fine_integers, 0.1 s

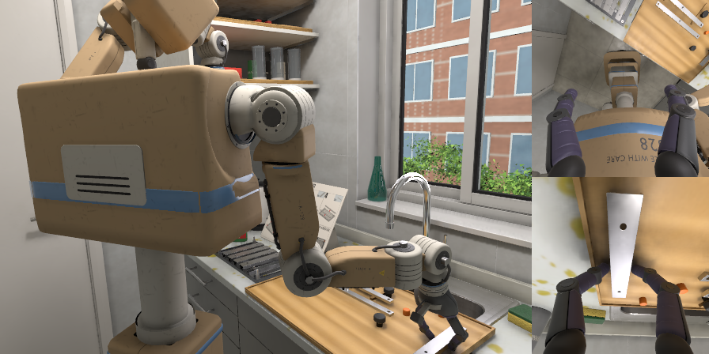R 274 -555 31, 26 -15 -96, 50 87 0, 32, tips 0 -24 146, 0 24 147. L 284 14 504, 0 0 -100, 0 -100 0, 126, tips 0 75 146, 0 -74 147. Base. Camera -554 -509 552, 90 41 -17, 41 -91 -4
27402,-55486,3149,7351,27523,-1119,3165,0,-2439,14612,0,2386,14656,28420,1449,50375,-31398,4,24,12610,0,7456,14602,0,-7403,14656,0,0,0

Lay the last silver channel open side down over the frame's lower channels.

27435,-55477,3080,7350,27525,-1118,3007,0,-2203,14615,0,2142,14663,28427,1453,50371,-31410,2,44,12610,0,7456,14602,0,-7403,14656,-17,-24,-1
